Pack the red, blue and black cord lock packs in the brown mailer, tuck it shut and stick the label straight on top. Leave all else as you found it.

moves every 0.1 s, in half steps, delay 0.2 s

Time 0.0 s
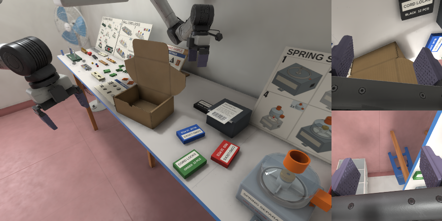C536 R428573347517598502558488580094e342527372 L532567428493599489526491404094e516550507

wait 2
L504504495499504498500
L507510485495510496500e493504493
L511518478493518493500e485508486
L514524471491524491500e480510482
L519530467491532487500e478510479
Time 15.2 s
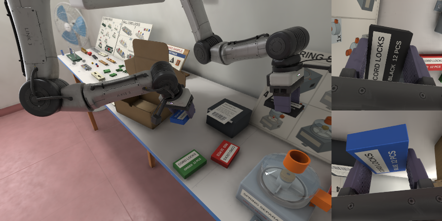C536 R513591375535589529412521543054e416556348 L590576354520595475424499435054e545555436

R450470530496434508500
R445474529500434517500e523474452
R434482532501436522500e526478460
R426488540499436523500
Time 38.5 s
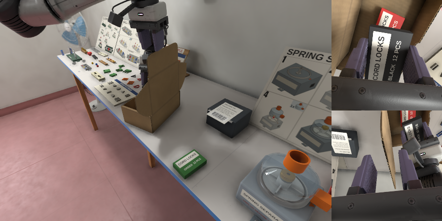C536 R491535379507599512415500553036e407506371 L482582400488595470406500535054e486540495

R501500502 L502502499500500500500
hold
hold
L500500500
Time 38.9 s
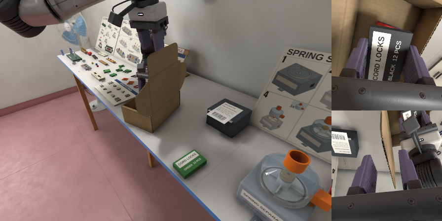C536 R491535379508599512415500553036e407506371 L481585398488595470407500538054e486540493

hold
L500512500
L502532499
L502548499500498500500
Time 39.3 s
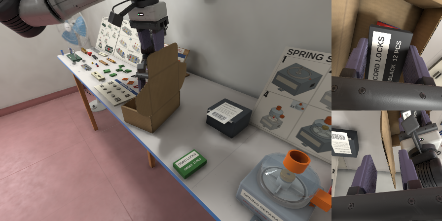C536 R491535379508599512415500553036e407506371 L481586398488595470407500538054e486540493

L502556499
L500552500
L501542502
L500526500500500500516
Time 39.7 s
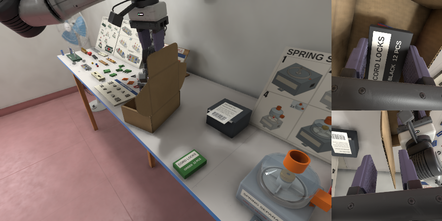C536 R491535379507599512415500553036e407506371 L481596397488595470407500537054e484540492

L500512500
hold
hold
hold
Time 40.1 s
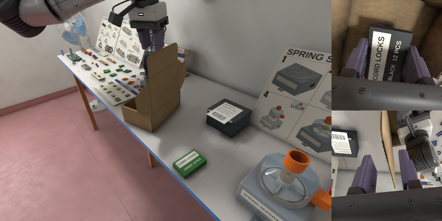C536 R491535379507599512415500553036e407506371 L481600397488595470407500537054e484540491

hold
hold
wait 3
R482500495498482497500
R462500490496464491500 L500496500
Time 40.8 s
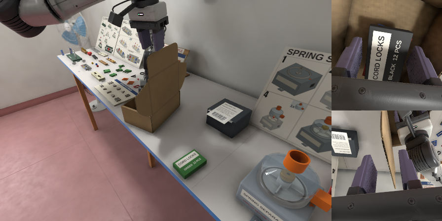C536 R491535379508599512415500553036e407506371 L481600398488595470407500537070e484540492

R441502482493446486500 L497472500
R436502481490438485500e423488466 L497442500498500501497e500502510
R436502481490434485500 L500412497494500499500
R441502482489432484500 L498390494492502499500
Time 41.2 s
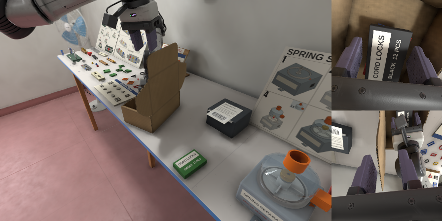C536 R484535377511599511406507532036e399506368 L481598398488595470407500537070e484540492

R447504483487432485500 L497376492487502499500
R455504485485432486500 L497372492486502500490
R464504486485432486500 L503370493484506499500
R470504489485432486500 L509370496486514498495
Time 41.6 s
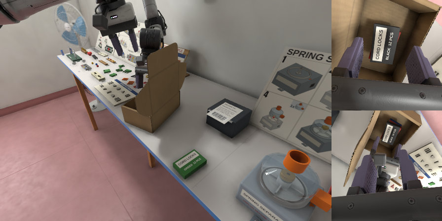C536 R471536373518598508404519478036e380502361 L480573397488592463407503538063e486540495

R476506490484434487500 L521372502489524495500
R482510491484434487500 L536378506493530493491e557476470
R484516494484434487500 L557400502499528496500
R484518494481432487500 L574428495507520500494
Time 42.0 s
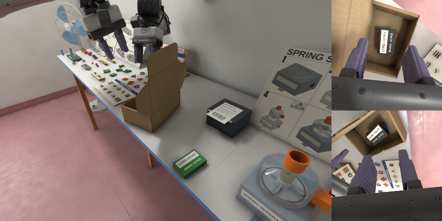C536 R465537371524597507429523434036e372499359 L483546397486589456413509548050e496537491

R485522496479432488500e471484493 L573472483513504505500
R487522499479436488500 L558510479514490510500
R486522500482444491500 L530520484510488508500
R488518501485454493500
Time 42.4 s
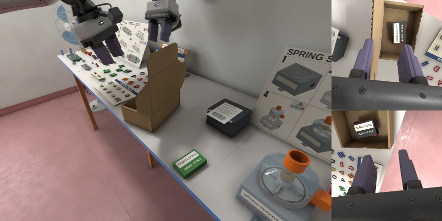C536 R462541370529595507470516406036e366496358 L497535395481591463417506556040e505531484

R496510501492474496500 L502500499
R500504500496490498500
hold
hold
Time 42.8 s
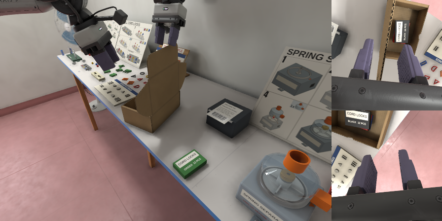C536 R460544370532595507497508400036e364496358 L499537393480591465415502553040e505530483

L494522492501500502487
L487546482502500503482
L484560477
L486554480
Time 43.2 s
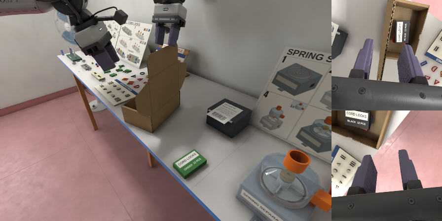C536 R460544370532595507497508400036e364496358 L499540392480592465415501553040e504531483

L493534490
L498512497
hold
L500498500500500500478
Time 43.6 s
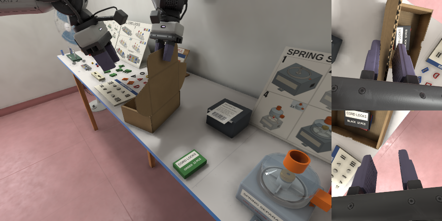C536 R460544370532595507497508400036e364496358 L497549389479592466415500553022e501532482

hold
L500500500
hold
hold
hold
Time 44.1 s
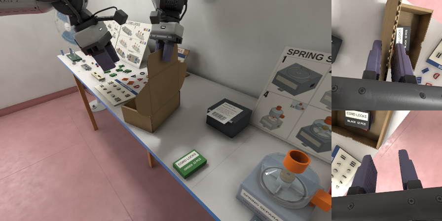C536 R460544370532595507497508400036e364496358 L497549389479592466415500553010e501532482

hold
hold
L496500491500518500500
L491500484500536500500
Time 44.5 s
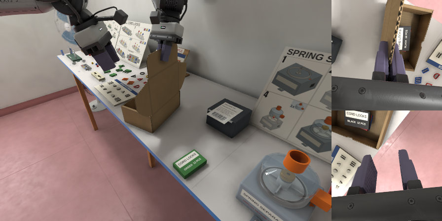C536 R460544370532595507497508400036e364496358 L497549389479592466415500553003e501532482

L487500478500550500500
L484500477500556500500
L481500479501558502500
L479500483497556500500e507476461
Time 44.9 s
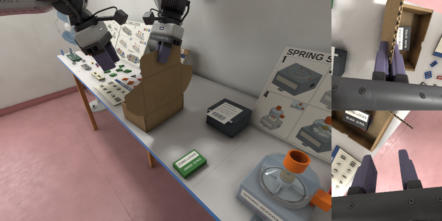C536 R460544370532595507497508400036e364496358 L495549385471592472432500573002e504529478

L479502490487550495500
L481504501470538489500
L485508517453522484500
L488512532439508482500
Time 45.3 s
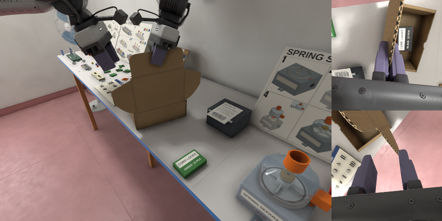C536 R460544370532595507497508400036e364496358 L490549383465591478467510594002e507525473

R498500501 L487516541432500479500
L485518542429500479500
L486522539429500479500e463540633
L488522535432500479500e456532623
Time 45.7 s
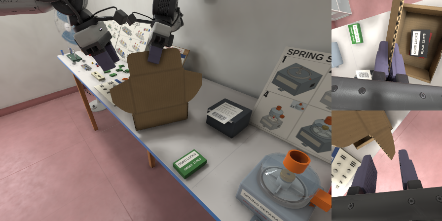C536 R460544370532595507497508400036e364496358 L488551390476577440475555580003e506534497

L490520531441498482500
L493516522456498486500
L500504503488500496500
L504494485516500506510
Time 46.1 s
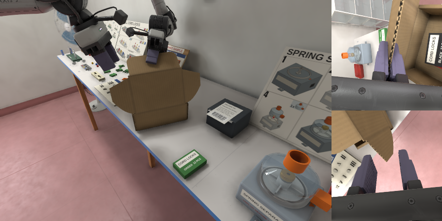C536 R460544370532595507497508400036e364496358 L485554396484549414484585551002e498538517

L508486470541500513504
L510484466553500517515
L510486466557500519500e526478394
L510484466557500519520
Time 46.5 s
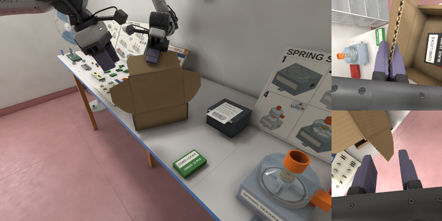C536 R460544370532595507497508400036e364496358 L487552392480566427478569569008e503536506

L508488470549500515500
L508490477538500510525
L505496489521500505500
hold
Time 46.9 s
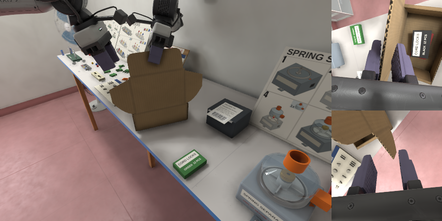C536 R460544370532595507497508400036e364496358 L489550386472584454472539588029e507531486

hold
L500500500500500500500
hold
hold
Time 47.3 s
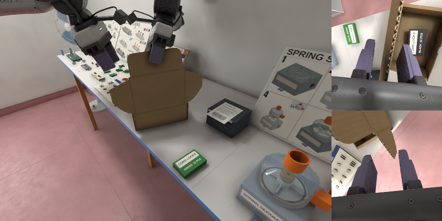C536 R460544370532595507497508400036e364496358 L489549385471585456472536589036e507530485

hold
R496514501496490498500 L508476511
R490530500491478494500 L522456524
R486546500487468492500 L549460532506500501500
R483554500484462491500 L574484529514500502500
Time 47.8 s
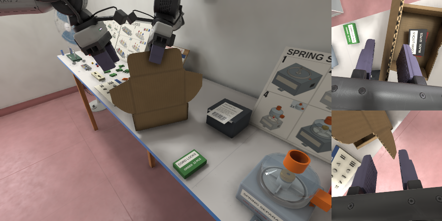C536 R459546370533594506502506400036e363496358 L490546387471585456472536589036e509529486

R484550499484466491500 L596516519521498505500e538476498
R487540499488472494500 L607544511523498506500
R493522500495484496500 L611558508526500506500
L608556508525500504500
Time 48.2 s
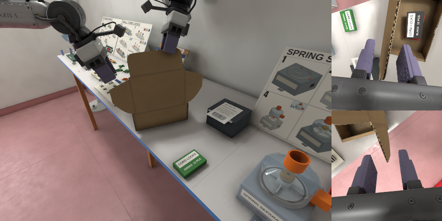C536 R456556370537593505526495404036e359498360 L506545392469589466470526592036e517524486

L591546505521500502500
L567536505516500501500
L536520502
hold
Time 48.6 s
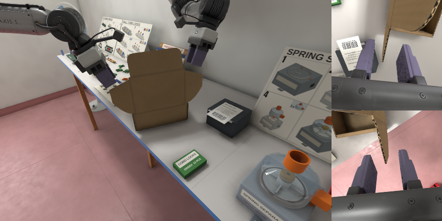C536 R456558370538593506531493405036e359498360 L527556393466592480470509595036e523518481

L500500500502498499500
hold
L500500500500500500500
hold
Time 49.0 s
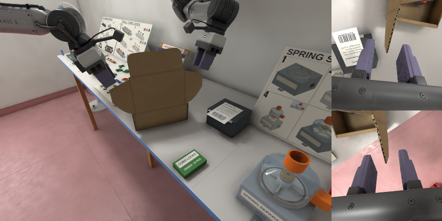C536 R456558370537593506530494405036e359498360 L530558394466593483469507595036e523517480

hold
R506514508493502497494 L492516503493498497494
R510530515488504496489 L489532505488498496489
R515544519491504497500 L485544506
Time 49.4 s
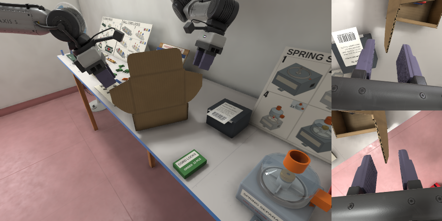C536 R456558370537593506530494405036e359498360 L530558393466592482470507595036e523517480

R518546509496502498486 L485546496496498498489
R520542498 L485542486
R516536499 L485538489
R510524500 L492522496
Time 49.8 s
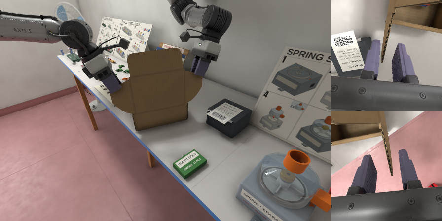C536 R459566372539592500528487405036e362504363 L527566394468592477469513594022e520521483

L497508500
hold
R499500498500500500478 L500500500500500500478
R498500501
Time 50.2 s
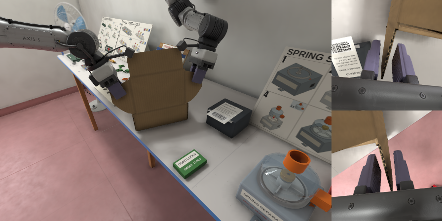C536 R461571372540592499528487405022e364506365 L525571392469592476468513594022e518522482

hold
hold
hold
hold
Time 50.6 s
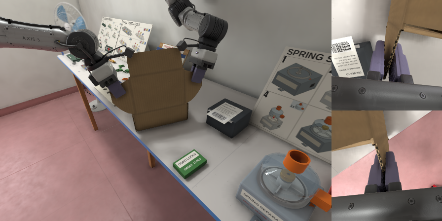C536 R461571372540592499528487405003e364506365 L525571392469592477468513594007e518522482

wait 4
L502498499
hold
hold
L502500499
hold
R500500500500504500500 L500500500498496501500
R499500506500520497500 L497500507500480503500
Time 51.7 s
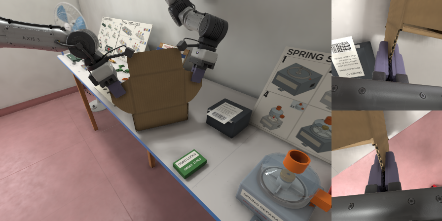C536 R461571372540592499528487405002e364506365 L525571392468592477469513594002e518522482

R499502513499540496500 L494500512498460504500
R499504520501558494500 L490502517497444507500
R500504524503566493500 L487504519499434508500
R504504524504568492500e506548544 L484504516497430509500e454540546
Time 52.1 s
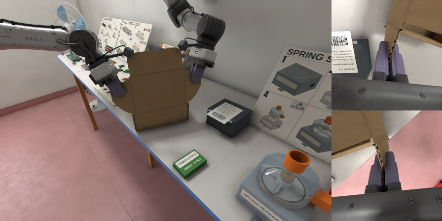C536 R461571374541591492509487401002e363509367 L524571394471591470451513586002e517524485

R508504521503570493500e516548547 L483504514496430508500e445542543
R510504522503570493500e524550552 L482502513496430508500
R512504521503570491500e529552555 L480502509497430509500
R515504519504570492500e537550557 L479502508497430509500
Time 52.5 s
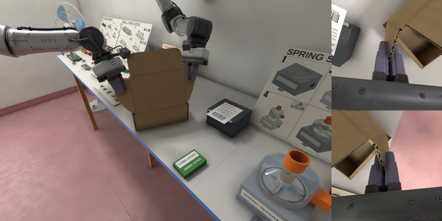C536 R461571379537588472455490411002e364521379 L521571397486589456412509547002e506534496

R517502517504570492500e544546560 L478502503497430509500
R519502513504570492500e548540559 L478500500496432508500
R521502512501568492500e550536558 L477502499496434508500
R516506513495560489500e543530555 L478506503487442506500
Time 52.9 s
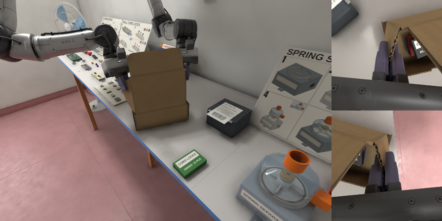C536 R465572382525587458417496444002e372531391 L516572398504588452400504498002e491540498

R511510516485546486500 L481510508480454502500
R502518523473526485500 L485518517468474496500
R495524528461510486500 L488524525459492490500
R492530530455502485500 L492528530454500486500
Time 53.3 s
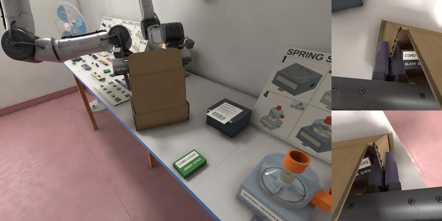C536 R467573385516580442403501475002e378536401 L512574400520581444406499466002e475543502

R491532528455500485500 L492530527453500484500
R491534526454500486500e499510527 L493532522453500484500
R493536522454500486500 L494534519454500486500
R495536518456498486500 L495534518456500486500
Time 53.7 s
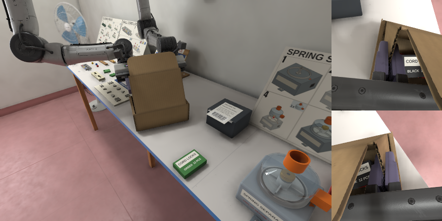C536 R465578390522558422403503475002e377538407 L511579404526559423406497466002e471544515

R494534516462498487524 L496530515462498487500
R496522512477498492500 L497520509477498492500
L500508503492500499500
R501504502500500500500
